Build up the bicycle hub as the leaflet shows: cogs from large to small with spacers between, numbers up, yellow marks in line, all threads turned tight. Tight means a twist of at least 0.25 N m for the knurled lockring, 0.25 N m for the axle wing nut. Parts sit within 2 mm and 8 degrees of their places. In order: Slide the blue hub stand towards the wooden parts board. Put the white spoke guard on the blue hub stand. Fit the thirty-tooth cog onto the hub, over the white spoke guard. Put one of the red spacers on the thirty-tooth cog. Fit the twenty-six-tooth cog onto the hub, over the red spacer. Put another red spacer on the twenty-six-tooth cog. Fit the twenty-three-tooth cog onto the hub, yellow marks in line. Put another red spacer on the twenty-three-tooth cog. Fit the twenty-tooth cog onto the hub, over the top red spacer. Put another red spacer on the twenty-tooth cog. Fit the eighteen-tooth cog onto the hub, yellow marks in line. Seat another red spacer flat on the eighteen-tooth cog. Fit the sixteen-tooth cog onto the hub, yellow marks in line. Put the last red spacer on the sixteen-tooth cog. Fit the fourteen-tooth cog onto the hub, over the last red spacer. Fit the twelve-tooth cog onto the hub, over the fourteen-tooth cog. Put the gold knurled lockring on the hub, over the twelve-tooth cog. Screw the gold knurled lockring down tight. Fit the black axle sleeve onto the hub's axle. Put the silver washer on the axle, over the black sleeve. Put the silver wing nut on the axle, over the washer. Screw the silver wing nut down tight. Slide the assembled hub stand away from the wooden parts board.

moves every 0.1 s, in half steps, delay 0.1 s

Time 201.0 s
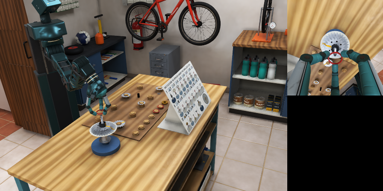C527 R437660530500600500414500550036t500475653i523513652m476514653e395642584

R500504500i495500499m506498498
R500522500i495500499m506498498
R500542500i495500499m506498498
R500550500499500498500i495499499m506498498
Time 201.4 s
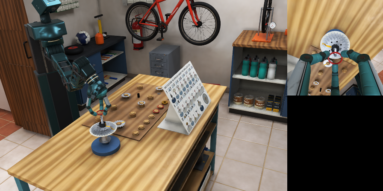C527 R437662530500600500414500550037t500475653i523513652m476514653e394644584

R500548500i495499499m506498498
R500542500i494499498m506498498
R500534500i494499498m506498498
R500522500i495499498m506498498
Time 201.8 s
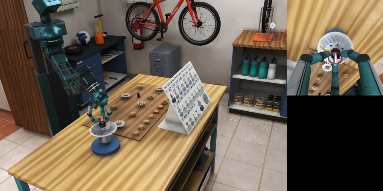C527 R437672530501600500414501550036t500475653i523513652m476514653e393651586

Ri495500499m506498498
R500502500i495500499m506498498
Ri495500499m506498498
Ri495499498m506498498
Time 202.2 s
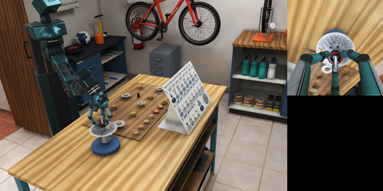C527 R437675530501600500414501550037t500475653i523513652m476514653e393653587

Ri495499498m506498498
Ri495499498m506498498
Ri495499499m506498498
Ri495499499m506498498
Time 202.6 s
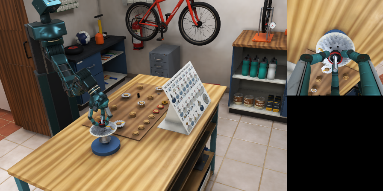C527 R437675530501600500414501550036t500475653i523513652m476514653e393653587

Ri495499499m506498498
Ri495499498m506498498
Ri495499498m506499498
Ri495499498m506499498
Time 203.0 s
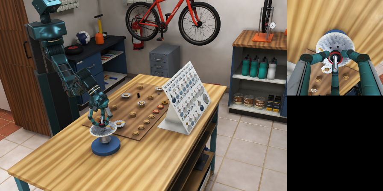C527 R437675530501600500414501550036t500475653i523513652m476514653e393653587

Ri495499499m506499498
R500502500501500497500i495499499m506499498
R498504501i495499499m506498498
R498504501i495499498m506499498
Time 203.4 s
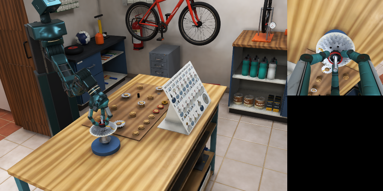C527 R437675530501600500414501550037t500475653i523513652m476514653e392653587

Ri495499498m506499498
R500502500i495499498m506499498
R500504500i495499499m506499498
Ri495499499m506499498
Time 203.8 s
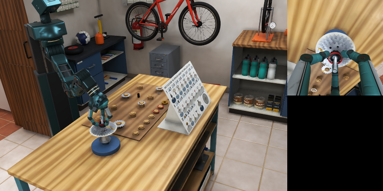C527 R437676530502600500414502550036t500475653i523513652m476514652e392654587

Ri495499499m507499498
Ri495499499m507499499
Ri495499499m506499499
Ri495499498m507499498
